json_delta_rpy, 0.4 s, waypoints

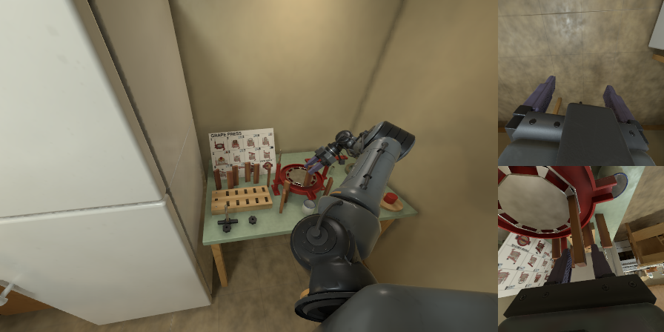R -83 -772 948, 65 14 -75, -20 98 1, 38. L 350 160 691, 0 0 -100, 0 -100 0, 94. Base. Head -85 37. Camera 167 -87 1465, 6 -80 -60, -100 -8 0

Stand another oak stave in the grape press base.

{"right": {"position": {"x": 30.5, "y": 8.3, "z": 37.7}, "rotation": {"roll": -1.2, "pitch": 3.6, "yaw": 0.2}}, "left": {"position": {"x": -0.2, "y": 0.0, "z": 0.2}}, "head": {"pan": 0.1, "tilt": 0.0}}
